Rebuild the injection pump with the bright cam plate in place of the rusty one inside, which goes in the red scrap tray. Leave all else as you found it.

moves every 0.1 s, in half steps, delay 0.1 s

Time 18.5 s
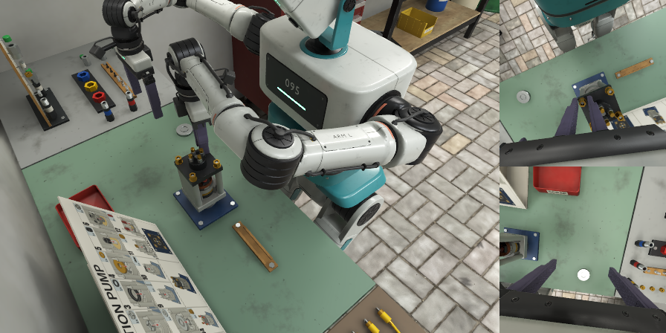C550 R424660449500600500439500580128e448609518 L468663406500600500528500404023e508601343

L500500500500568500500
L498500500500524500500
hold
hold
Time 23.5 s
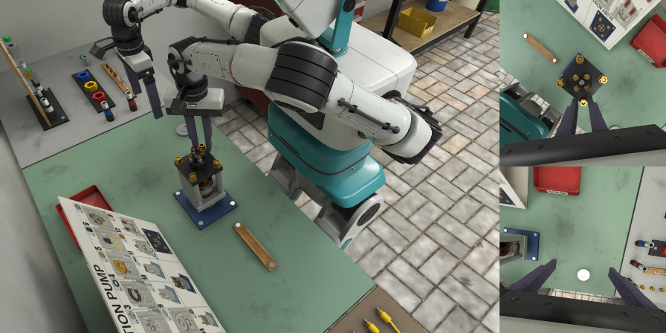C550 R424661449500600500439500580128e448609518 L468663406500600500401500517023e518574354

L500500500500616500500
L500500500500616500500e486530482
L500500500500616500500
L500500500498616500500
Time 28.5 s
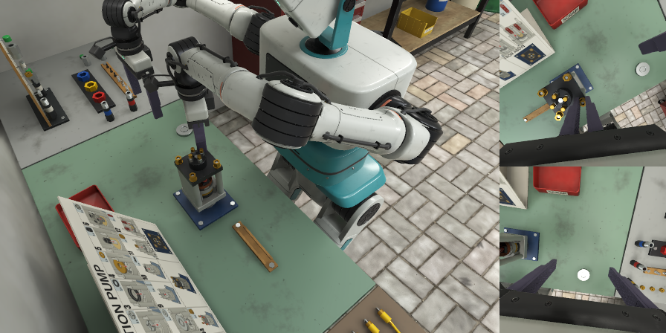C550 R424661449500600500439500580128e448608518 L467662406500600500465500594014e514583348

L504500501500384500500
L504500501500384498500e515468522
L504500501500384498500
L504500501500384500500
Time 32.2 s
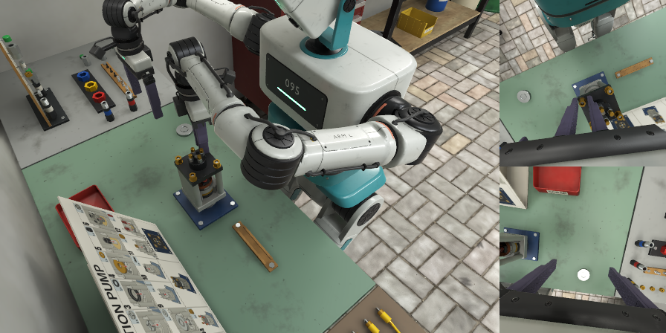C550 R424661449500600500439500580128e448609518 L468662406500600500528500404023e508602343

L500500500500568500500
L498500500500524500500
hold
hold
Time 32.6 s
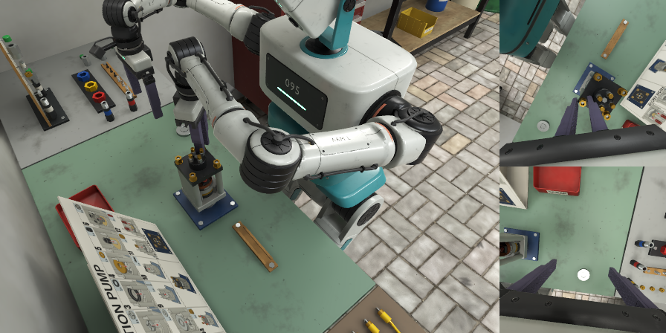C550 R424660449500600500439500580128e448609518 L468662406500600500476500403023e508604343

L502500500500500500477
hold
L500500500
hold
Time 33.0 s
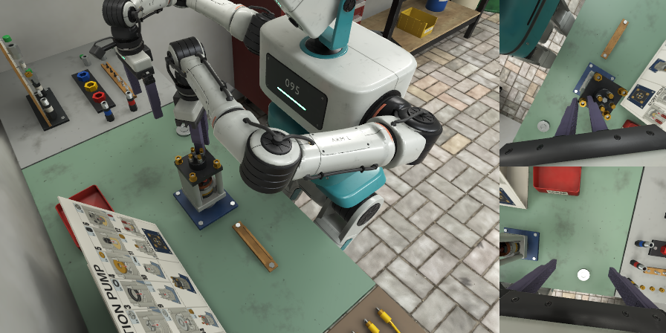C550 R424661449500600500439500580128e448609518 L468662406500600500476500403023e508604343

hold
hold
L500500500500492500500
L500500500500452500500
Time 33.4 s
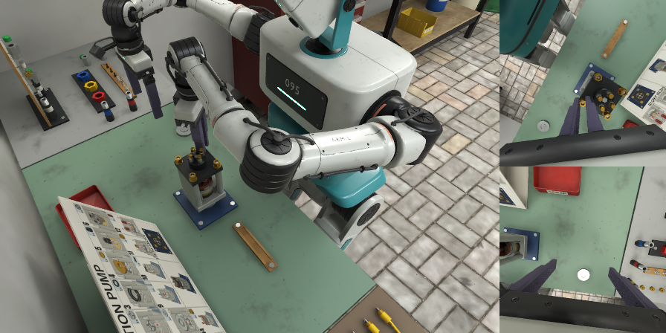C550 R424661449500600500439500580128e448609518 L468662406500600500477500403014e508604343

L500500500500408500500e504486499
L500500500500388500500
L500500498500384500500
L500500498500384500500e506480499
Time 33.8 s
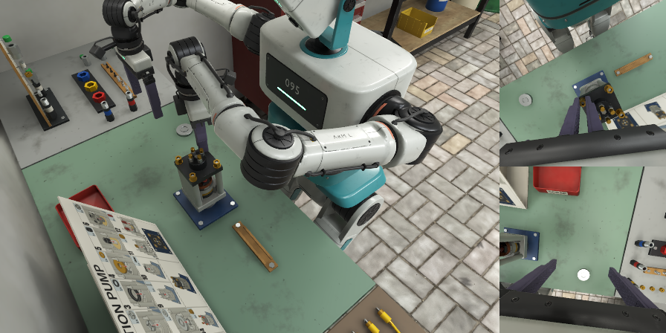C550 R424661449500600500439500580128e448609518 L468662406500600500543500410014e508601343

L500500498500384500500
L500500498500382500500
L501500496500382500500e506478503
L501500496500384500500
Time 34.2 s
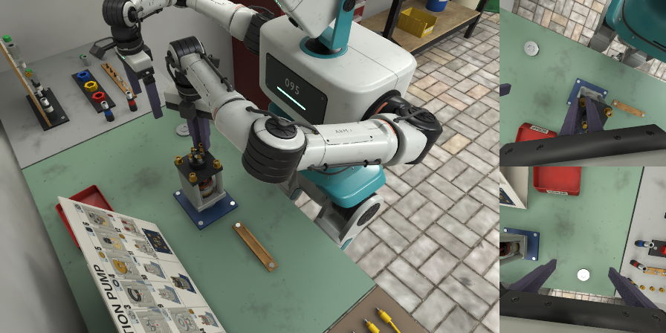C550 R424661449500600500439500580128e448609518 L468662407500600500597500475014e509598344

L503500496500384500500e508476503
L503500496500384500500
L503500496500384500500e507474507
L504500497500384498500
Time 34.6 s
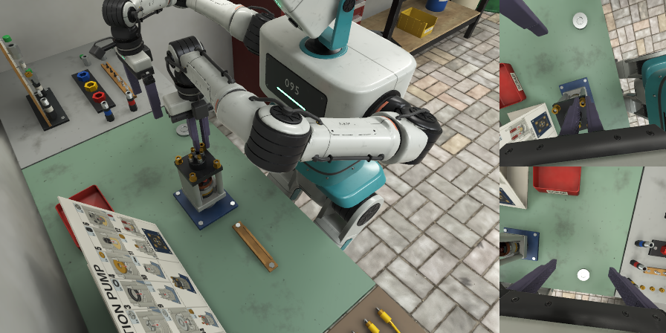C550 R424661449500600500439501580128e448609518 L468662407499600500582500558014e511593344

L504500497500384498500e509472507
L504500497500384498500
L506500499500384498500e511470511
L506500499500384498500
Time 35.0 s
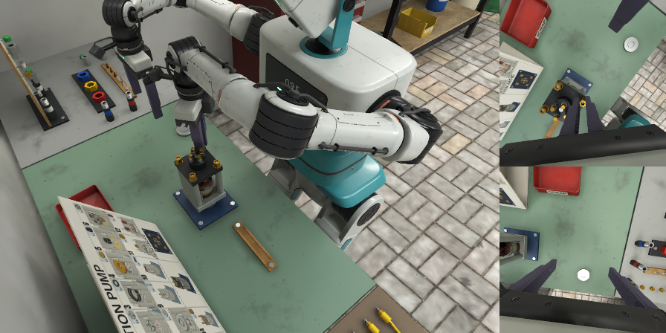C550 R424661449500600500439500580128e448609518 L467662406499600500508500600014e512587346

L506500499500384498500
L506500499500384498500e512468518
L506500501500384498500
L506500501500384498500e513466524
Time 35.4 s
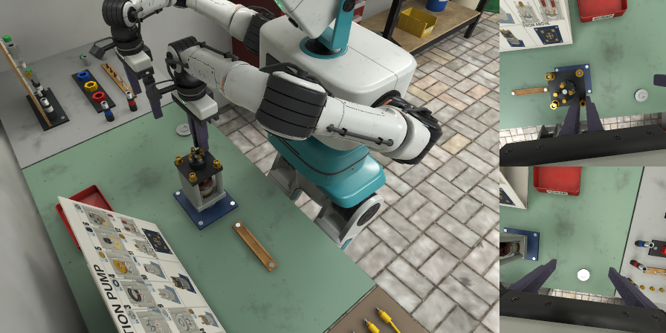C550 R424661449500600500439500580128e448609518 L467662406499600500429499570014e515581349

L504500501500384498500
L504500503500384498500
L504500503500392500500e516470528
L502500502500434500500
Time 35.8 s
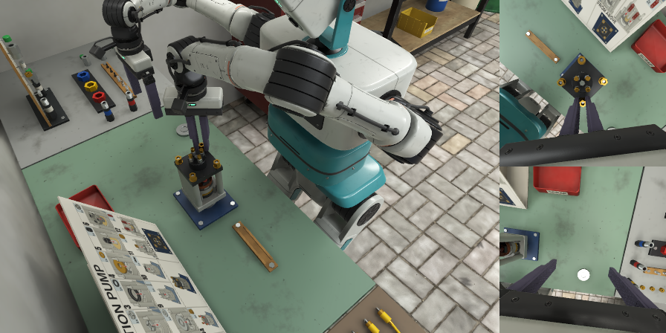C550 R424661448500600500439500580128e448608518 L468662406500600500400500491014e518574354

L502500502500476500500
hold
hold
L502500502500502500510
L502500502502502500509
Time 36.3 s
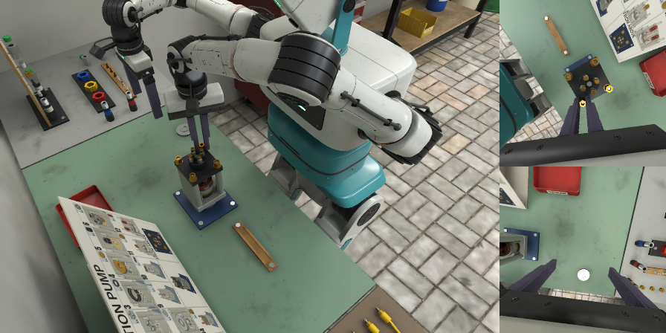C550 R424661449500600500439500580128e448609518 L468662406500600500404499471014e519571357

hold
hold
hold
hold
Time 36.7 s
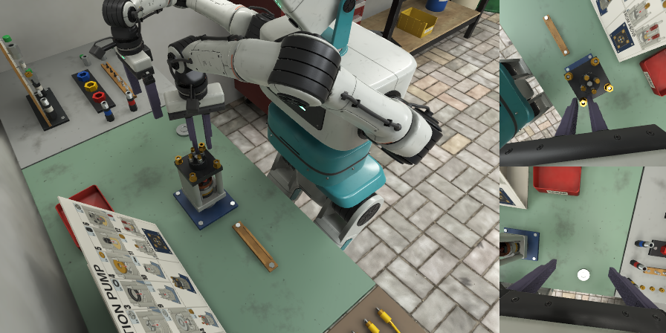C550 R424661449500600500439500580128e448609518 L468662406500600500404500471023e519571356

L498500500500508500500
L500500500500548500500
L500500500500592500500e486524480
L500500498500612500500
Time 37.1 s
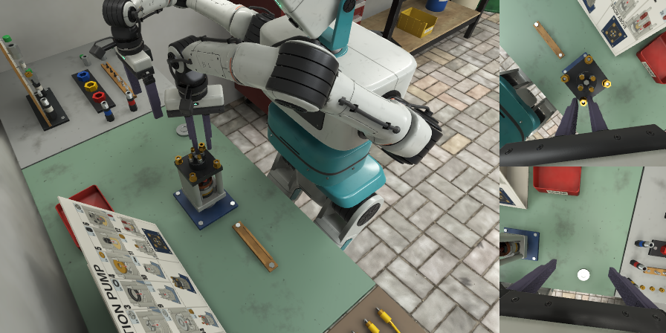C550 R424661449500600500439500580128e448609518 L468662406500600500400500496023e519573355

L500500498498616500500
L500500500498616500500e484530482
L498500500500616500500
L500500500500616500500e488530484
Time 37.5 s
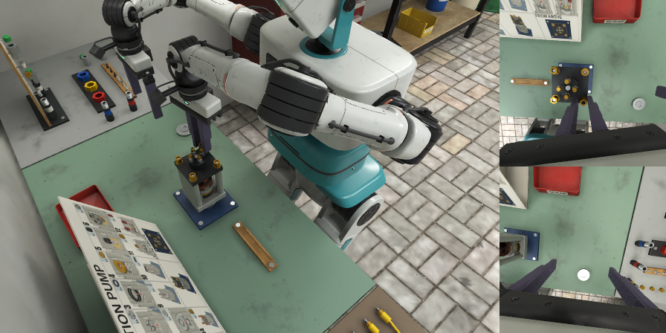C550 R424660449500600500439500580128e448609518 L468662406500600500432500574023e515579350

L500502500500616500500
L500500500500616500500e489528491
L500500500500616500500
L500500500500616500500e491524493
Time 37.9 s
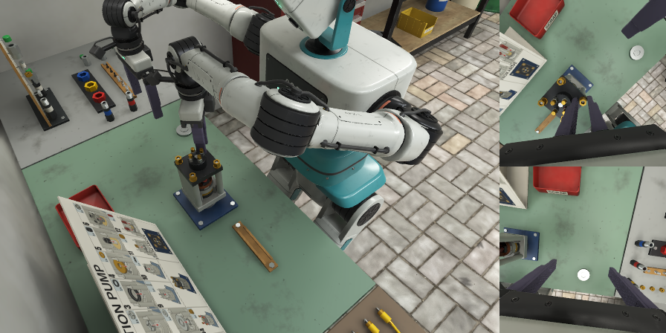C550 R424661449500600500439500580128e448609518 L468662406500600500513500599023e513586346

L500500500498616500500
L500500500498616500500
L500502500500616500500e493524493
L500502500500616500500
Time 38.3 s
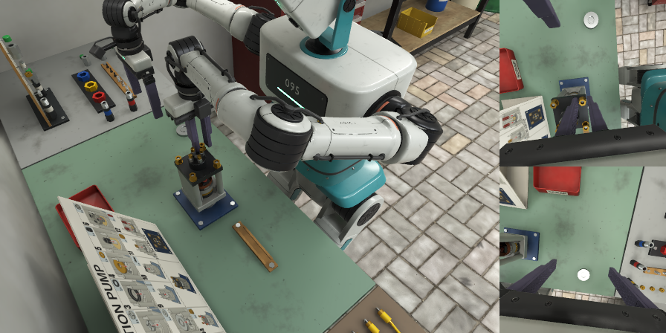C550 R424660449500600500439500580128e448609518 L468662406500600500584500554023e511592345

L502500500500616500500
L500500500500616500500e494518497
L500500500500616500500
L500500500500616500500
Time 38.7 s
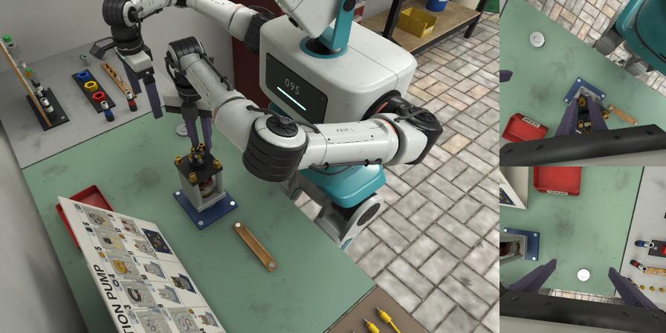C550 R424660449500600500439500580128e448608518 L468662406500600500595500470023e509597344

L500500502500616500500e496518497
L500500500500616500500
L500500500500616500500e498514498
L500500500500616500500
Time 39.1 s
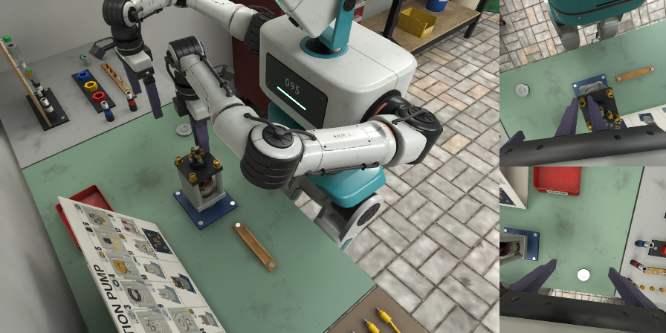C550 R424661449500600500439500580128e448608518 L468662406500600500538500408023e508601343

L500500500500608500500
L500500500500568500500
L500500500500524500500
hold
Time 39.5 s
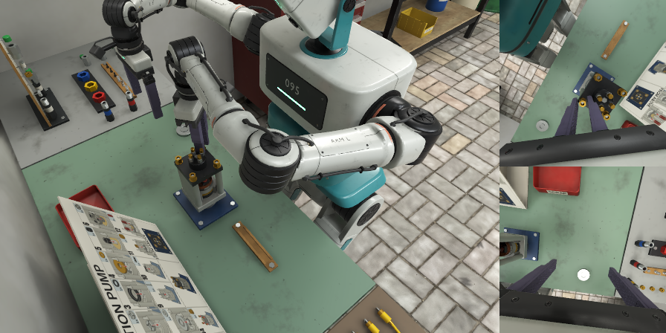C550 R424660449500600500439500580128e448609518 L468662406500600500477500403023e508604343

hold
L500500500500500500477
hold
hold
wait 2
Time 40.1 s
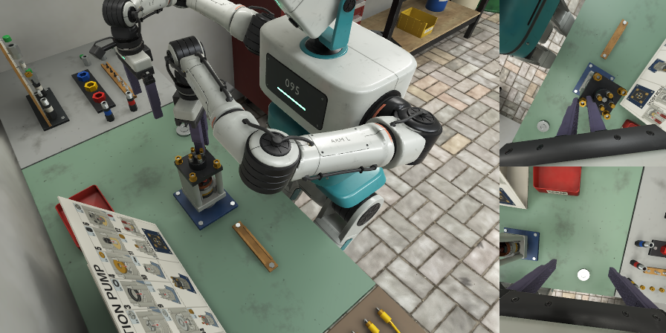C550 R424661449500600500439500580128e448609518 L468662406500600500476500403014e508604343

hold
L500500500500474500500e502490500
L500500500500430500500
L500500500500398500500
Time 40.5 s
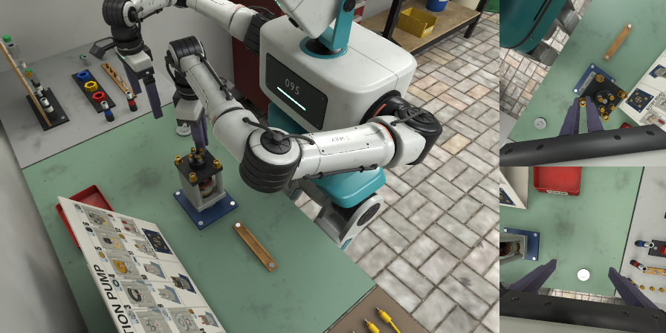C550 R424660449500600500439500580128e448609518 L468662406500600500491500400014e508604343

L500500500500388500500e506482497
L500500498500388500500
L500500498500388500500
L500500498500388500500e506480501
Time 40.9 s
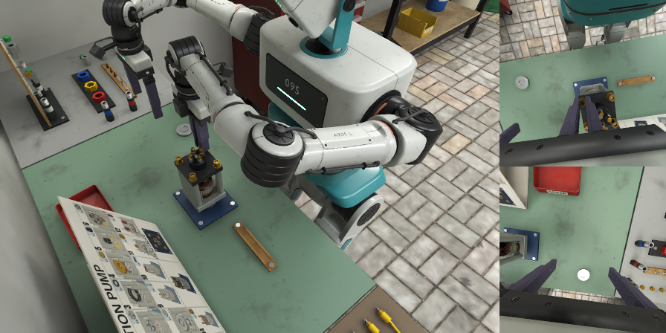C550 R424661449500600500439500580128e448609518 L468662407500600500567500426014e509600343

L500498498500388500500
L501498496500388500500
L503498496500388500500e506478501
L503498496498388500500
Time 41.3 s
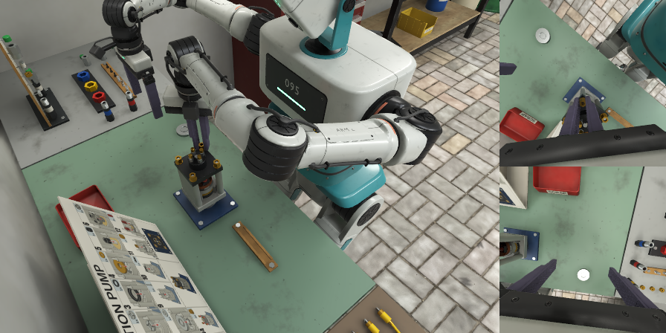C550 R424661449500600500440501580128e448609518 L468662407500600501600500501014e510597344

L503498496498386500500e507474505
L503498496500386500500
L504498497500388498500e509472507
L504498497500388498500
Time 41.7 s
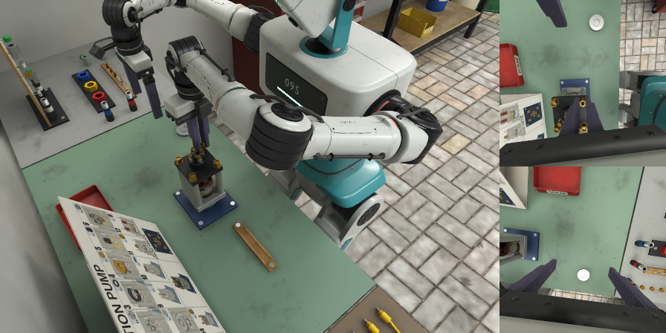C550 R424661449500600500439500580128e448608518 L467662407499600501565500576014e511592344

L504498497498388498500
L504498499500388498500e509472511
L506498499500388498500
L506496499500388498500e512468516
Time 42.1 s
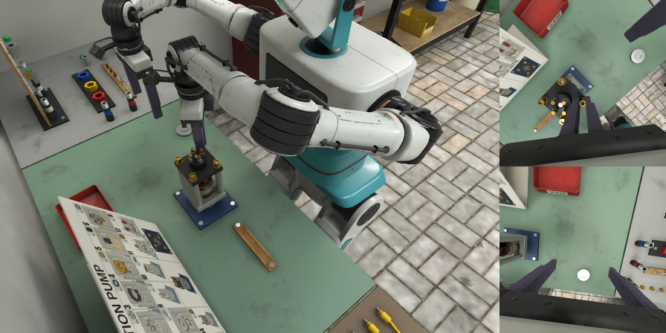C550 R424660449500600500439500580128e448608518 L467662406499600500487500599014e513586346

L506496499500388498500
L506496501500388498500
L504496501500388498500e514468520
L504498501500414500500
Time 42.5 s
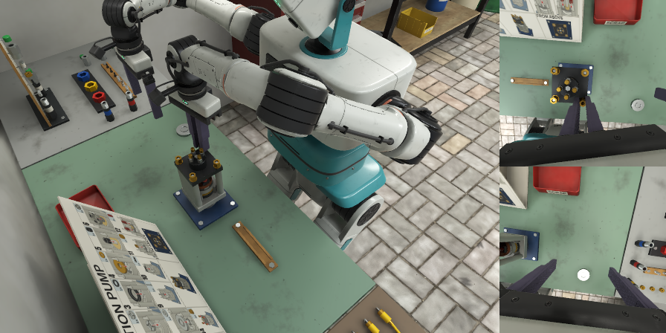C550 R424661449500600500439500580128e448609518 L468661406500600500417500556014e515580350

L504500503500458500500
hold
hold
hold
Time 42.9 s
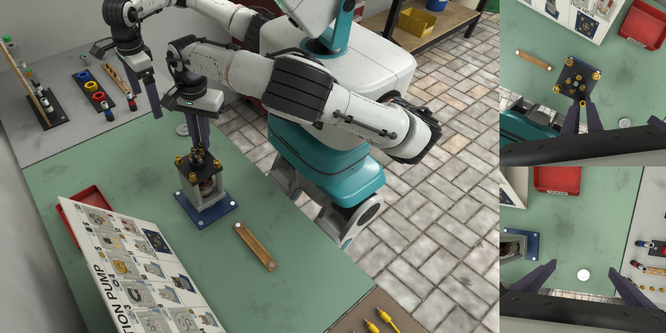C550 R424661448500600500439500580128e448609518 L468661406499600500404500530014e517576352

L504474501500504498500
L507448495500510498500
L517438476500516500500
L532442456500522500500e540474455
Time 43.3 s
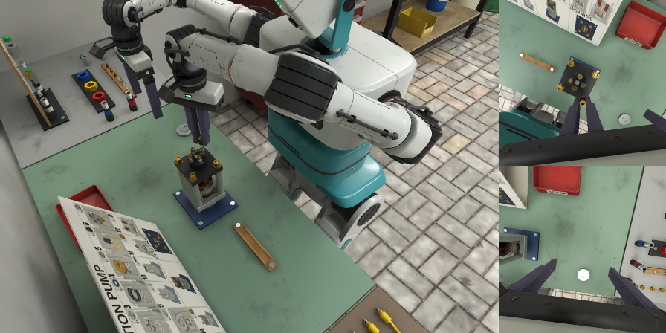C550 R424661449500600500439500580128e448609518 L469654405500600500406500534014e518575351

L549462430500526500500e553478430
L564486410500530500500e562492409
L569508400500532498500e567508402
L571526400498532498500
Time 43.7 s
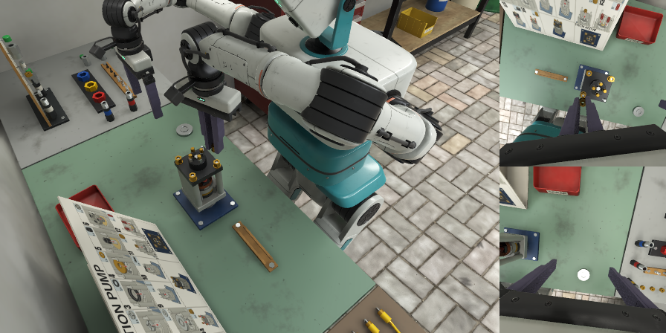C550 R424661449500600500439501580128e448609518 L480648389499600500415499552014e530571336

R500500500 L569540402498534498500
L569546404498534498500
L567554404498532498500e579544424
L564560408498532498500e581546432
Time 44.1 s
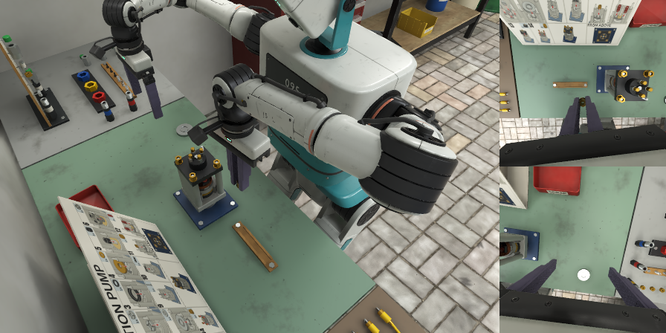C550 R424661449500600500439501580128e448609518 L496656368499600500431499572014e545578316

L562566411498532498500e583554438
L559570415498532500500e583560448
L557578421498532500500e582564456
L554584424498532498500e577560468
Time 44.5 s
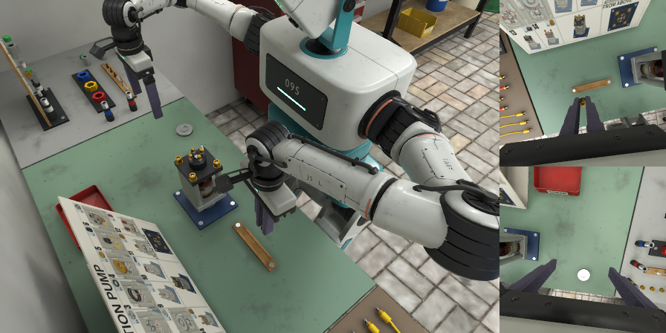C550 R424661449500600500439501580128e448609518 L509671349499600500450499587014e564590302

L547594434498532498500
L539600445498532500500
L527598463498526500500
L513588481500520500500
